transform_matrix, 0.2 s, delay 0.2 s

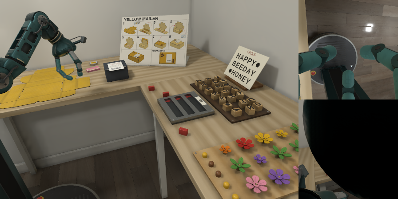R 310 116 987, 21 -35 -91, -51 -84 20, 39, tips 0 -28 152, 24 14 153, -24 14 153. Base. Camera 359 -797 1317, 24 84 -49, 94 -32 -9
matrix: 0.835 -0.507 0.212 0.310 -0.419 -0.837 -0.351 0.116 0.355 0.204 -0.912 0.987; gripper: 0.039; thumb: 0.000 -0.028 0.152; index: 0.024 0.014 0.153; middle: -0.024 0.014 0.153
base: 0.000 0.000 0.000

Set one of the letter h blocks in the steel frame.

matrix: 0.837 -0.506 0.208 0.313 -0.419 -0.837 -0.351 0.116 0.352 0.207 -0.913 0.986; thumb: 0.000 -0.027 0.153; index: 0.024 0.014 0.152; middle: -0.024 0.014 0.152
base: 0.074 -0.005 -0.136
